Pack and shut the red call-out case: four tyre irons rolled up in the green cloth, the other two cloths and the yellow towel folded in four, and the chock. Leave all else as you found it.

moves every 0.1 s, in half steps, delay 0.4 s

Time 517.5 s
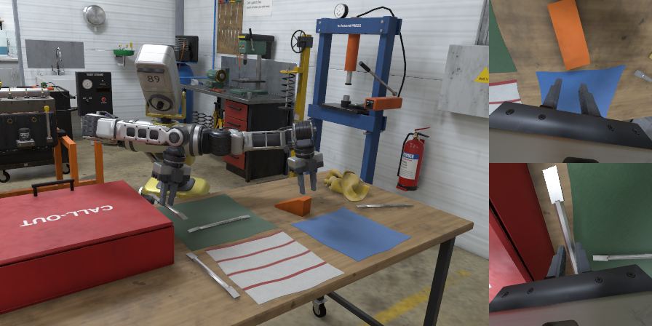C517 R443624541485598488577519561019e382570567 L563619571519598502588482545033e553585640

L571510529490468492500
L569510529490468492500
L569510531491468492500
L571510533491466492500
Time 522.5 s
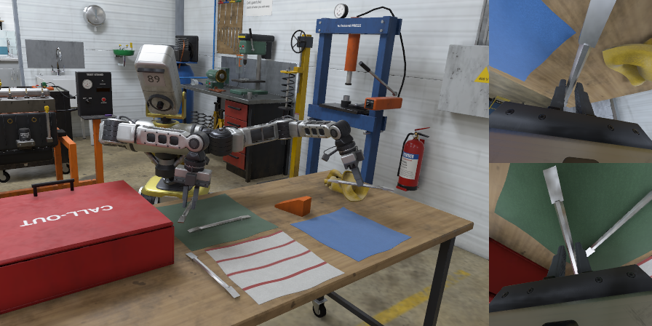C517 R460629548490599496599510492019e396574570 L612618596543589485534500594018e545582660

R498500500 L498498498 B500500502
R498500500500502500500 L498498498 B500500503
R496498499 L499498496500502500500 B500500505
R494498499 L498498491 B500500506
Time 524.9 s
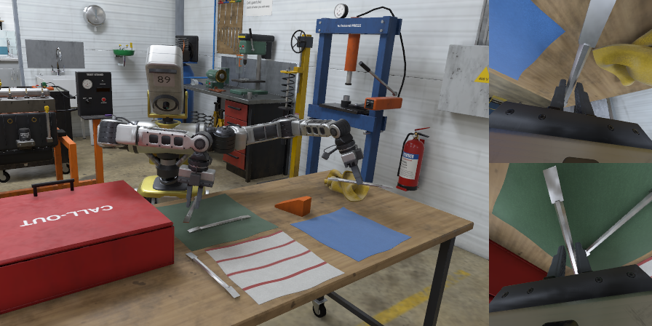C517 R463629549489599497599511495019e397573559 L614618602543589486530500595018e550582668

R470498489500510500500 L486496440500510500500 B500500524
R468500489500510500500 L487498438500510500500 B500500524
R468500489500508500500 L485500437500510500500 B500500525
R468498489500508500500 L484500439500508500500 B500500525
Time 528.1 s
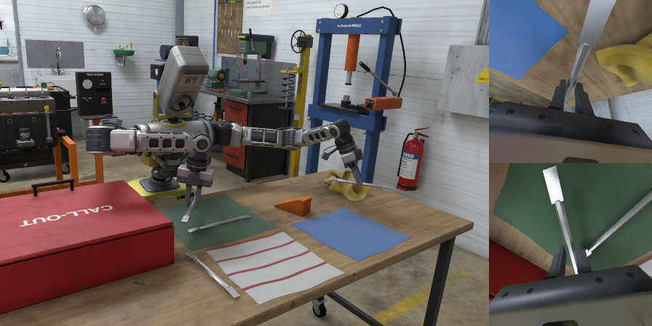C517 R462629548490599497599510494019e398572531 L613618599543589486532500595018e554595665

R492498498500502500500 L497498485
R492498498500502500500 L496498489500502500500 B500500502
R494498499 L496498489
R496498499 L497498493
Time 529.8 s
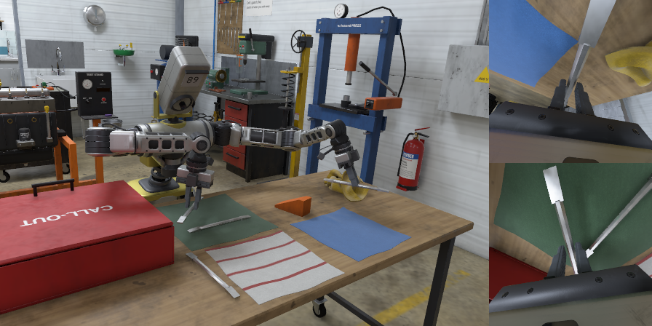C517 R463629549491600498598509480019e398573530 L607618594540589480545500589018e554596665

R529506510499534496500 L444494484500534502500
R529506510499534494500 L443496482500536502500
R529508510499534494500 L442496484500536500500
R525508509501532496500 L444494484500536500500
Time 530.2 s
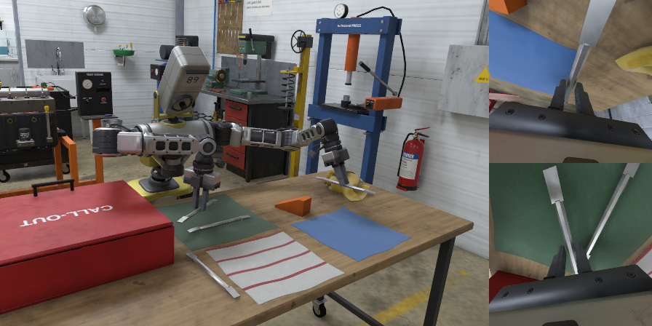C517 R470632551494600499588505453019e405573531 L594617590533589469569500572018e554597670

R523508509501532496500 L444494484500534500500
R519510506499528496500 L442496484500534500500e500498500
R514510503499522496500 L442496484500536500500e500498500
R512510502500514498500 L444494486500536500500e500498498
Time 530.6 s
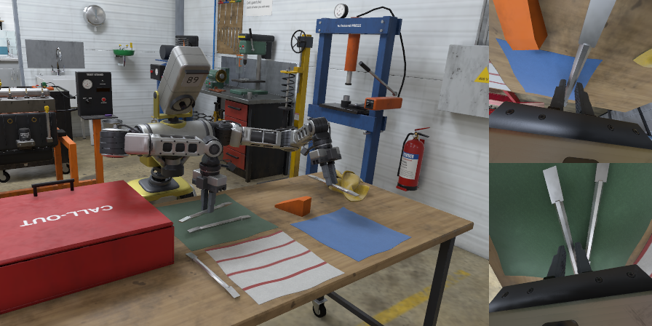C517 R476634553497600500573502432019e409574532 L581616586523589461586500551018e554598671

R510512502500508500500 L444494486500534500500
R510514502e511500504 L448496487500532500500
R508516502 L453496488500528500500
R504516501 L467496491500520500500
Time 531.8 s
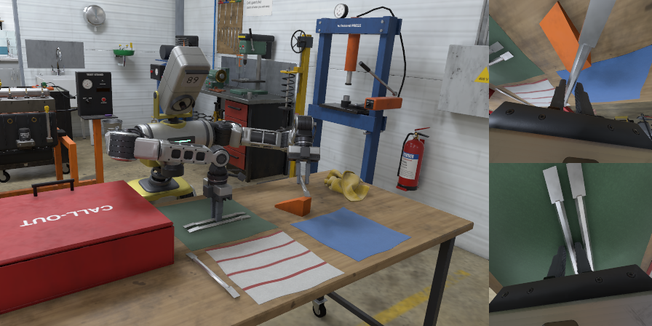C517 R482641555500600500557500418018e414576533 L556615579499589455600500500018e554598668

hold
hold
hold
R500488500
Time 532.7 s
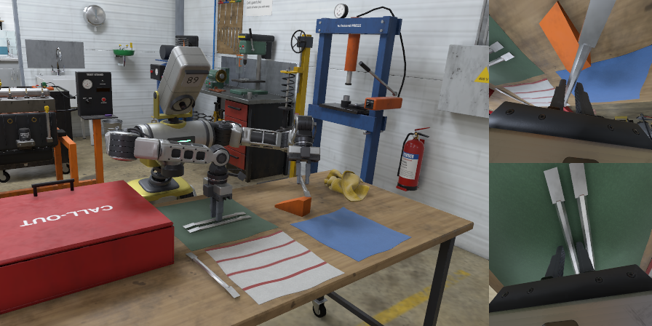C517 R482639555500600500557500418023e413575534 L556615579500589455600501500018e554598668

R500456461499526494500
R501480457498532491500 L498498500
R503496449496532489500 L489500496500504500500
R502500443497532487503 L478504489498510498500
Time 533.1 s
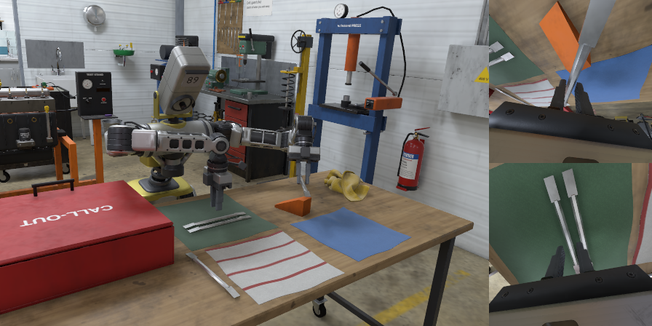C517 R482627551501600500550500413023e411570534 L556615579500589455600501500018e554598668

R502502441499534487500 L461508482500516500500
R503504439498534489500 L446510476500520500500
R503504439496532489500 L431514469500526500500
R501502439496532489500e482498496 L422516465500530500500
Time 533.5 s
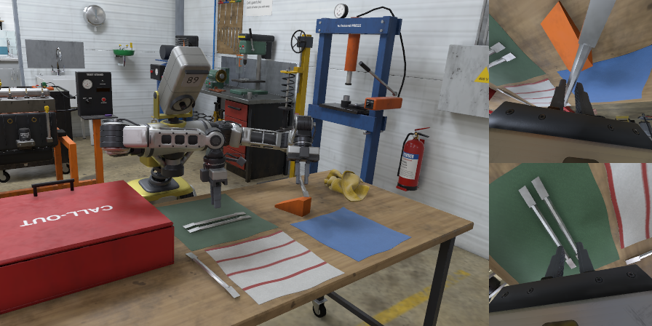C517 R482624540508600497528495404027e406570533 L554615578499589454600500497018e554599668

R501502439496532489500 L418516462500532500500
R501502439497532487500 L418514462500532500500
R500504441499532487500 L418516464500532500500
R501502439498532489503 L420516465500532500500
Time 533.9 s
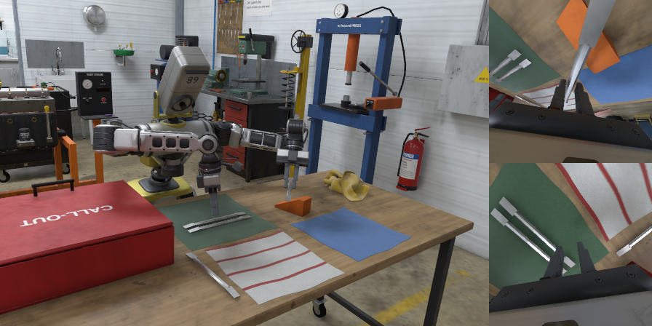C517 R483625529515599493506492400026e403571532 L542618573491589456598500481018e554600663

R503500439496532489500 L420516465500532502500e487506446
R503500439496532489500 L420514465498532502500
R501502439496534489500 L420514465498532500500
R501502439497534487500 L420516465500532500500
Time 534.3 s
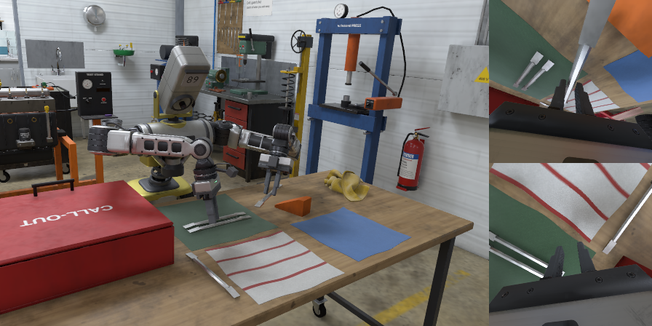C517 R483626515521597487480492402026e400572531 L524622565481589459591500458018e552603652

R501502439497532487500 L420516465500530500500
R499502438498532489500 L421516467500530500500
R501502439498532489500 L432516471500528500500
R501502439496532489503 L446516476500524500500
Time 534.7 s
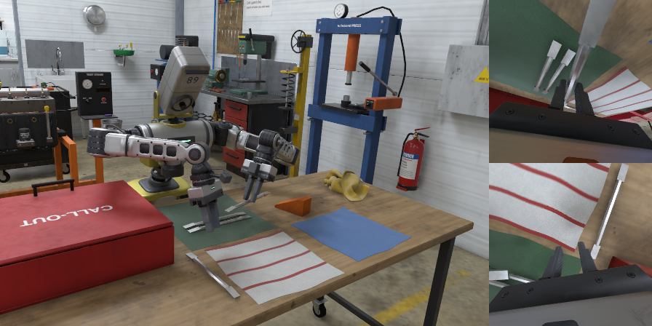C517 R483626502525595479456492411029e399573530 L506625557471589465578500437018e548605639

R500504443496532489500 L464518484498516500500
R501506447496530489500 L479518492498508500500
R501512457498524491500 L489520496
R501520467497516493500 L493520496500502502500
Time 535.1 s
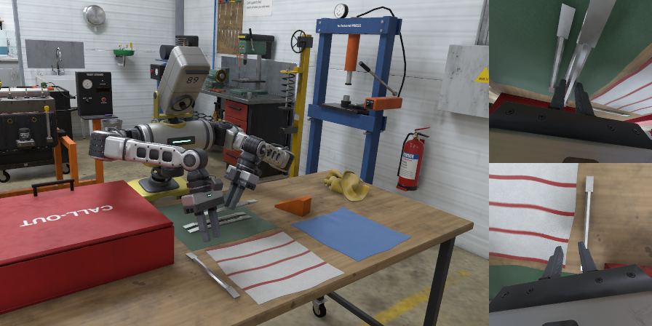C517 R483626487527592470433496426033e401576530 L489629549464589473560500420018e540607624

R501530476499508496500 L496520499
R504536482 L498518500
R504542489 L500510500
R504542491
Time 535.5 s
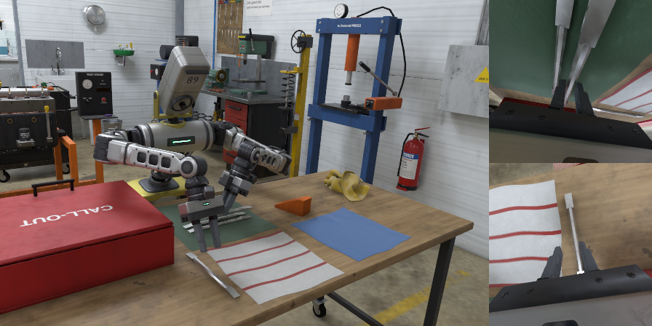C517 R483629477527589464420500440032e404579530 L486634548463589474557500418018e538609622

R502536492
R501526494
R500514498
R500504500 L500500500
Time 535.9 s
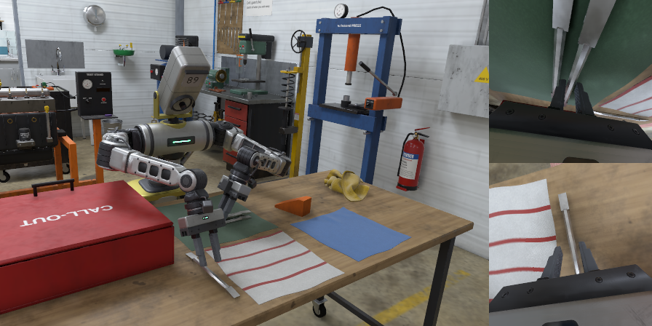C517 R484638474527589464420500441032e407584530 L486637548462589474557500418018e538611623

hold
hold
R500500500500500500467 L500502500
L500504500
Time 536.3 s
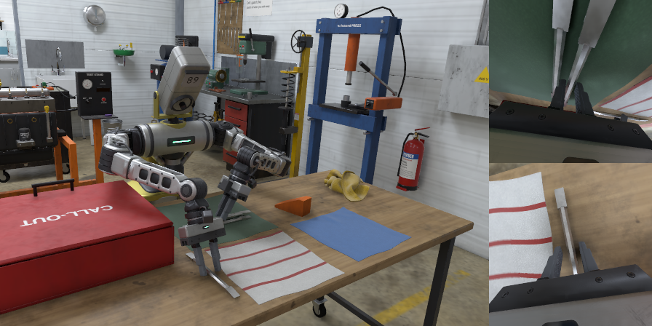C517 R484642473527589464420500440032e407585530 L486637548462589474557500418018e538611623

L500504500
L500504500
hold
hold
hold
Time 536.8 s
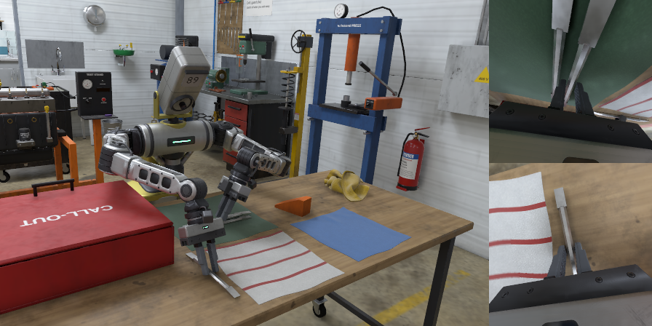C517 R484642473527589464420500440018e407586530 L486637548462589474557500418018e538611623

L500500500500500500510
hold
hold
hold
hold
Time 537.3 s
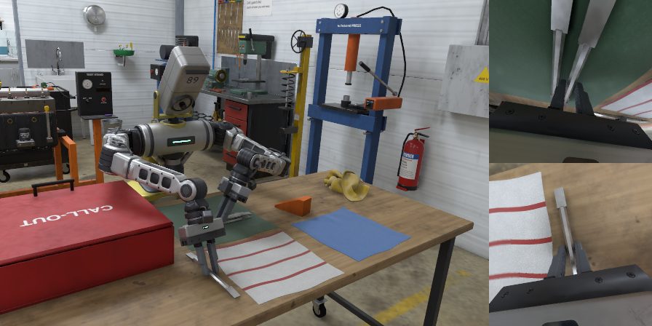C517 R484642473527589464420500440018e407586530 L486638548462589474557500418018e538611623

hold
R502488502 L502490502
R501474506 L507476506
R501450513 L519456508502500498500
R502434521e491460502 L534446513503500495503
R503436533500492500500e483458503 L559450521509500486500
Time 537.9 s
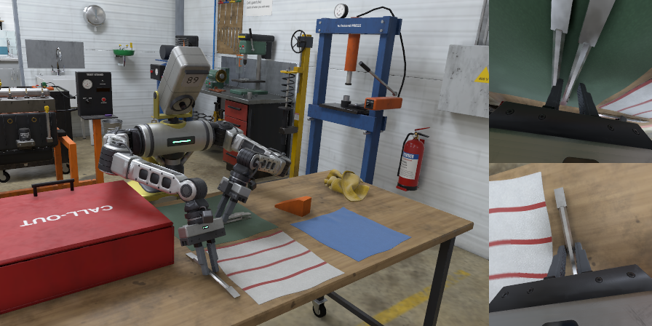C517 R484641473527589464420500440018e407585530 L486637548462589474557500418028e538611623

R501450545500482500500 L581462525515500479500
R501470551500474500500 L588470527517500477503
R501482551500468500500 L590472527517500477506e514454513
R501492555500464500500 L592474528518500475500e515442517
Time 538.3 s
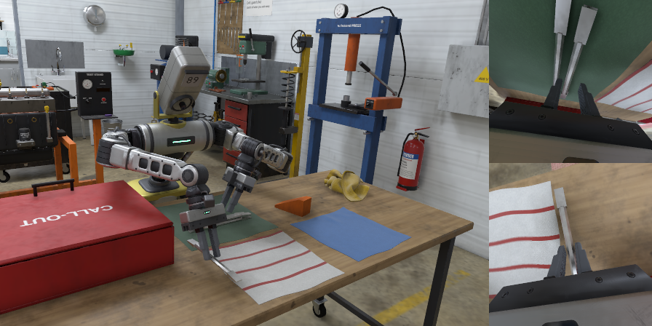C517 R485631477528589464420500440018e406580530 L491628550465591476557500418031e539607623

R500498559500464500500 L590474527516500475500e512430519
R501502562500466500500 L582474526515500477500e510430522
R501504564500466500500 L573478522514500481503e503440515
R499504563502464500500 L554484516511500486500e499456512
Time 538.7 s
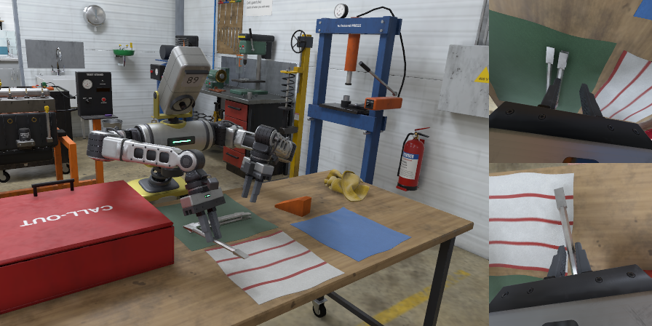C517 R485625488534589470434500425018e399576530 L510622556481597488557500418037e542597626

R499500563502464500500 L535488509506500491500e500472510
R499502563500464500500 L517494506
R499502563500464500500
R499504563500466500500
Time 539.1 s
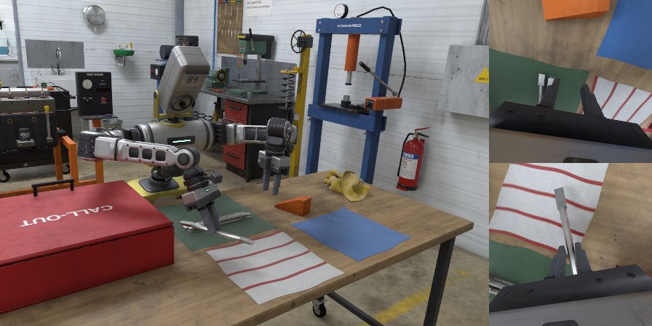C517 R485625503542589482460500408018e391576529 L529616561498600499557501418040e544581630

R499502563500466500500
R499502563500464500500
R497502563502464500500
R497502563502464500500
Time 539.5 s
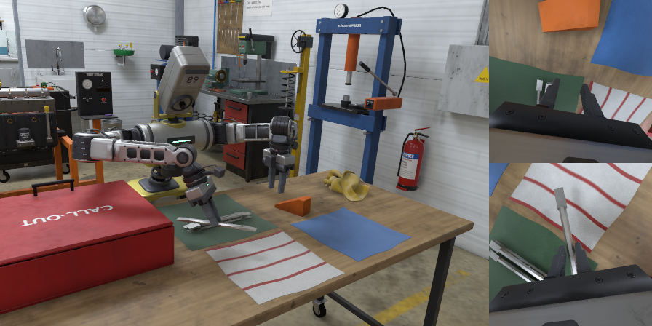C517 R485626517545589493486500401018e388577529 L531616562500600500557500418040e544579631

R497502563500464500500
R497502563500466500500
R497502563500466500500
R497502563500464500500
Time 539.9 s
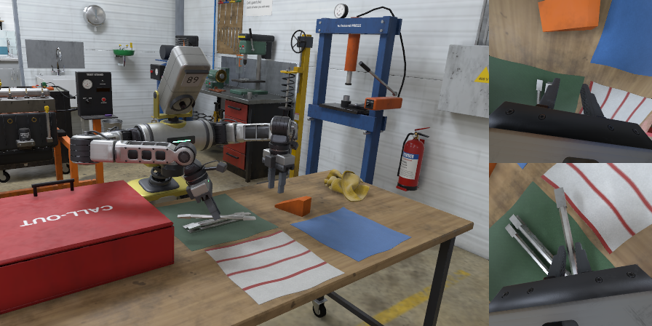C517 R484627531545589506513500401018e387579528 L531616562500600500557500418040e544579631

R495504560500464500500e510500500
R495508550500468500500
R498510538502474500500 L500500500
R499514526502484500500
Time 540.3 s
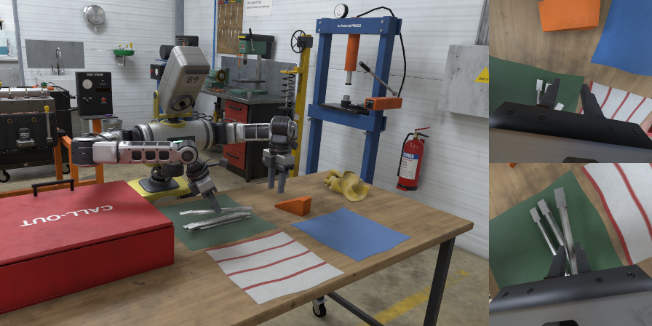C517 R484627543542589516536500407018e388580528 L531616562500600500557500418040e544579631

R499516516500492500500
R498522512
R498524508
R499522504
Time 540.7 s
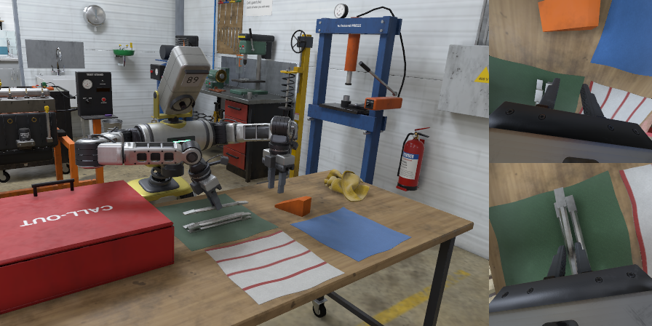C517 R483630553537589526556500417018e391582528 L531616562500600500557500418040e544579630

R500520502
R500512500
hold
hold
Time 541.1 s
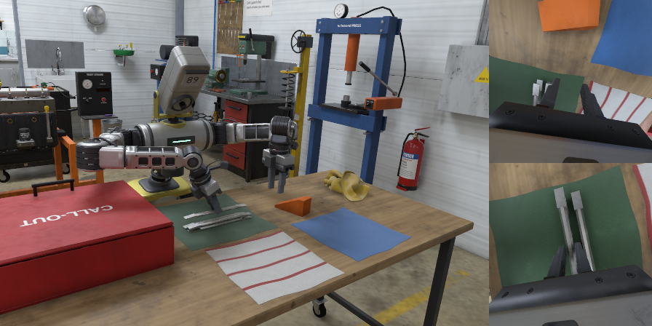C517 R483634555537589526557500418018e391583528 L531616562500600500557500418040e544579630

hold
R500502500
R500504500
R500506500
R500506500
hold
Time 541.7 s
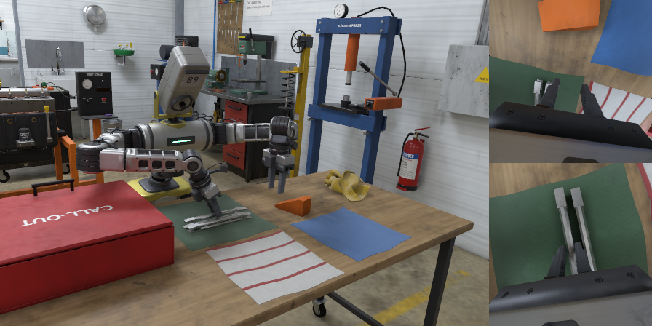C517 R483636555537589526557500418018e391584528 L531616562500600500557500418040e544579630

hold
hold
R500500500500500500510
R500500500500500500505
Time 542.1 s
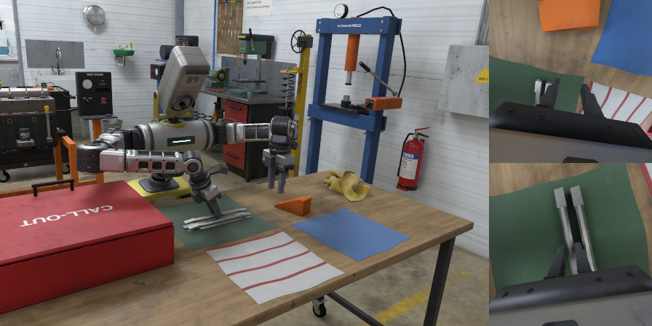C517 R483638555537589526557500418018e391585528 L531616562500600500557500418040e544579631

hold
hold
hold
hold
R498490500
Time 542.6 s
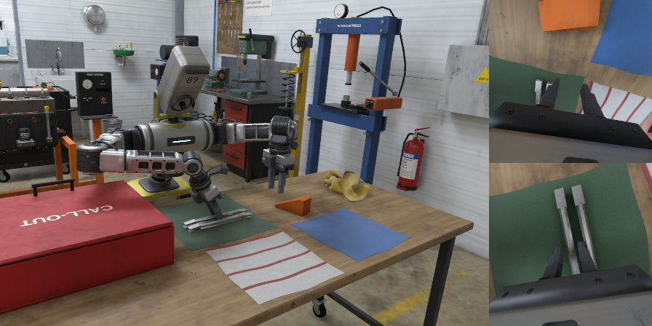C517 R483638555537589526557500418028e392585528 L531616562500600500557500418040e544579631

R497478497500500500503
R494468489498500502500 L495506495
R491464476494500507505 L490514488
R489472455491500514500 L482528478
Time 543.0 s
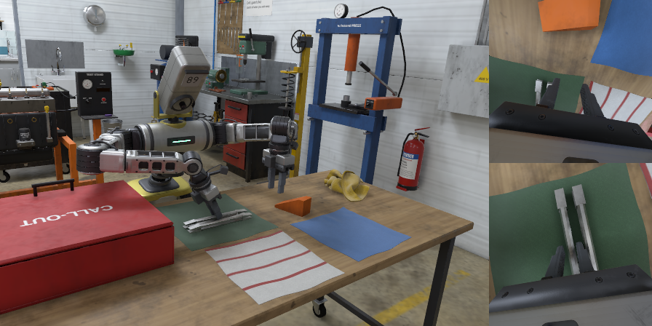C517 R483638555537589526557500418023e391585528 L531616562500600500557500418040e544579631

R489484434485500521504 L474538468
R490502420482500525500 L466548460
R490514412482500527504 L462552455
R491520408482500529500 L462552455
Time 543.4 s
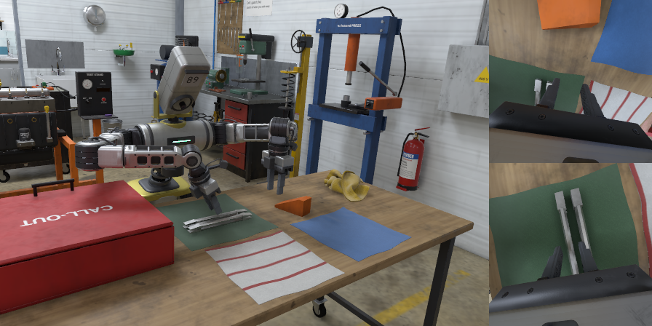C517 R481631551534591523557500418031e391581528 L529618560500600500557500418040e543581628

R492520410480500526500e547486510 L466548460
R495520429483500523503 L473540472
R494518450486500517500 L483534482
R496524471 L492530490
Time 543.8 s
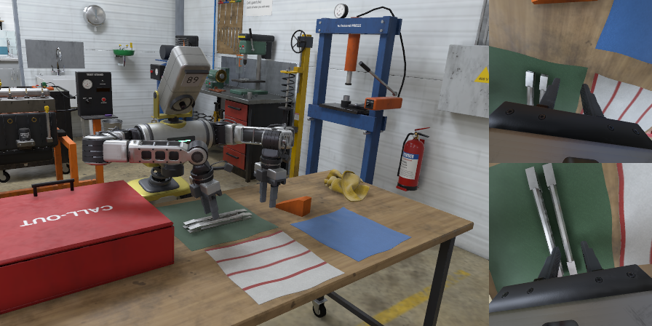C517 R479631536518597513557500418039e397578529 L523627553500600500557500418040e539584622

R499528484 L497530495
R499528494 L500526498
R500524498 L500520500
R500518500 L500514500
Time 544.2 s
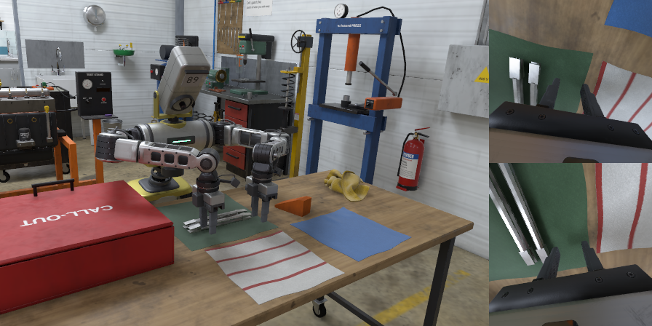C517 R478636520500600501557500418042e406577531 L517637546500600500557500418040e535589615

R500512500 L500508500
L500504500
hold
hold
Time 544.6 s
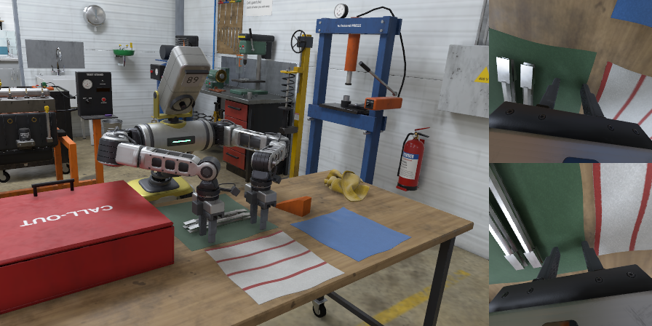C517 R477642519500600500557500418042e406580530 L517642545500600500557500418040e535592615

R500502500500500502500 L500502500
R500502500500500502494 L500502500500500500494
R500502502 L500502502e504494501
R497502505500500500492 L497502505500500500495
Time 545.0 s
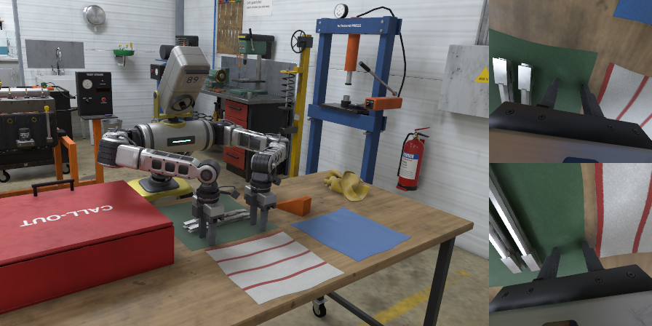C517 R477643519500600500557500418042e406580530 L517643545500600500557500418040e535592615

R496502507 L496502507
R496502507500500500494 L497502505500500500495
R495502505 L497502505
R495502505502500500494 L495502505502500500494
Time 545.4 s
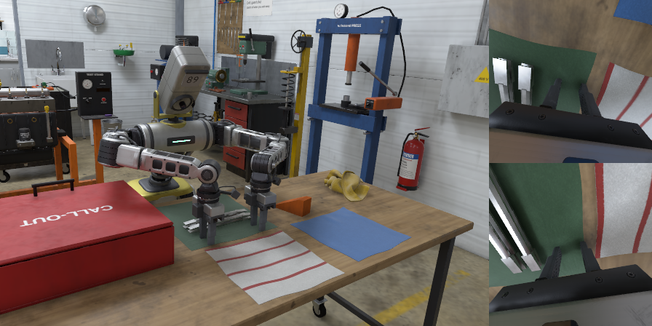C517 R477643519500600500557500418030e406580530 L516643546500600500557500418029e535591616

R494502507 L495502505
R496502507500500500500 L497502505
hold
hold
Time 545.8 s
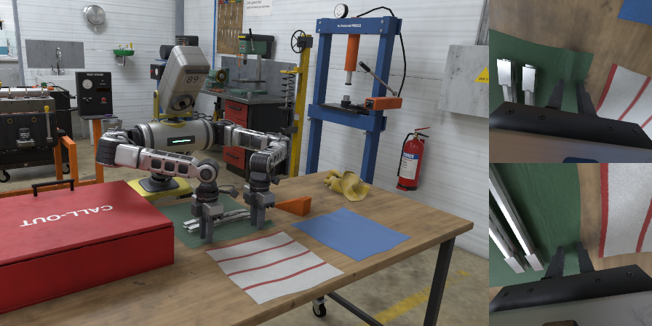C517 R476643520500600500557500418018e406580530 L516643547500600500557500418018e536591616

hold
R503502497500500500508 L503502497500500500508
R504502493500500500517 L503502495500500500516
R506502491 L506502493
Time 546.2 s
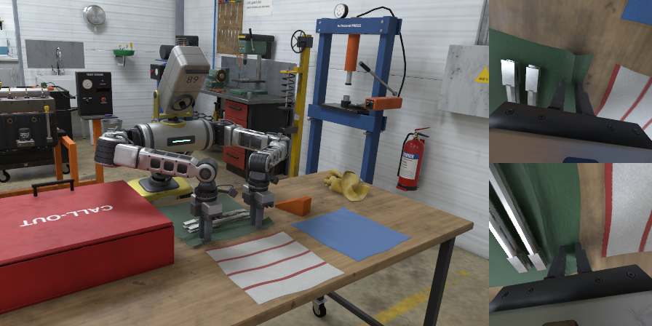C517 R476643521500600500557500418018e405580530 L515643548500600500557500418018e536591617

R506502491502500500509 L506502491500500500508
R506502491 L506502491
R506500491 L506502491
R505494495 L505496495
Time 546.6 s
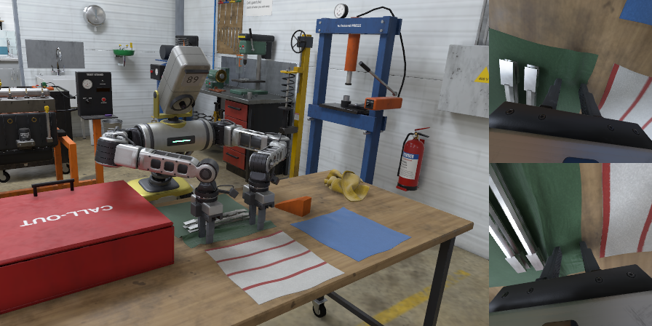C517 R477643520500600500557500418035e405580530 L516643547500600500557500418034e536591616

R502490498498500500525 L502490498500500500527
R494490507 L494492507
R489496512 L489496512
R492500509 L494500511
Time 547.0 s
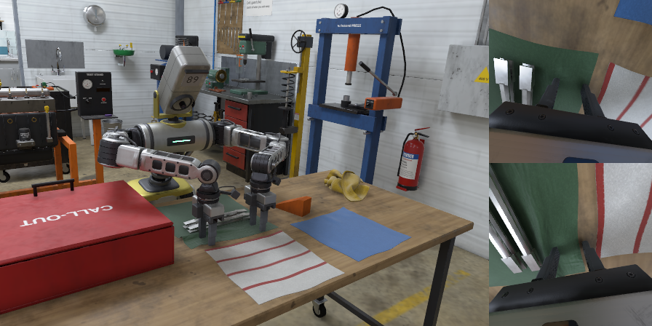C517 R478643519500600501557501418044e407580530 L517643545500600500557500418042e535591615

R497502503
hold
hold
R496498501500500500471
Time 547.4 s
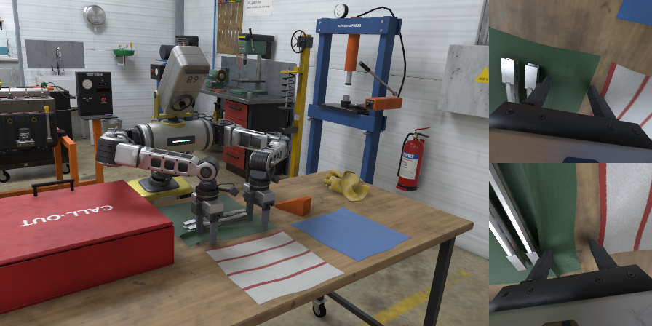C517 R476641520500600500557500418069e405579530 L516641547500600500557500418069e536591616

R491494504500500500460
R491498506500500500466
R492504507
R495512503
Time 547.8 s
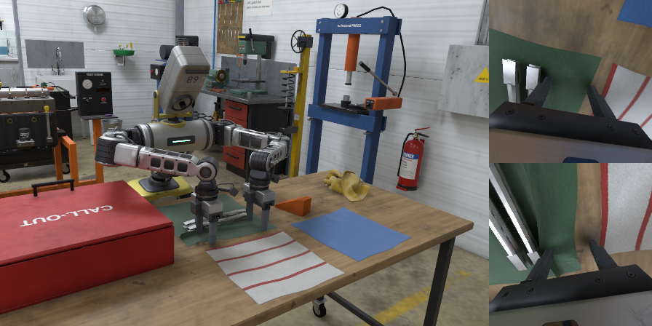C517 R476641520500600500557500418052e405579530 L516641547500600500557500418069e536591616

R500514500
R505510495
R508504490
R510504484
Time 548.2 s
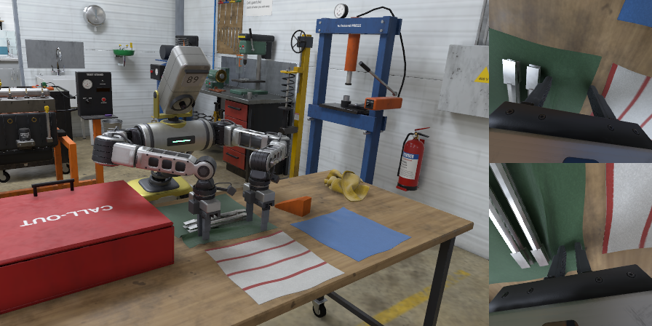C517 R474641521500600500557500418018e403579530 L516641547500600500557500418069e536591616

R512504482
R512504482
R512504482
R512504482
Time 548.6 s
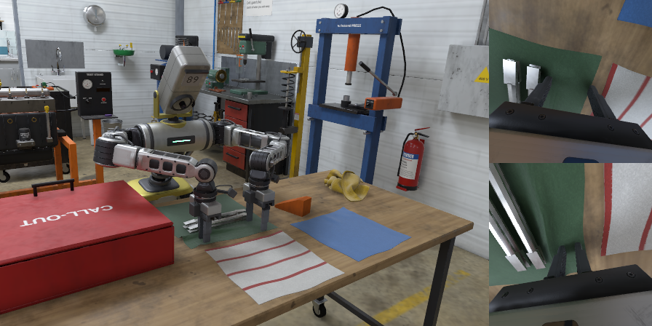C517 R476643520500600500557500418018e405580530 L516641547500600500557500418069e536591616

R509502486
R506496491
R501490496500500500527
R496490509
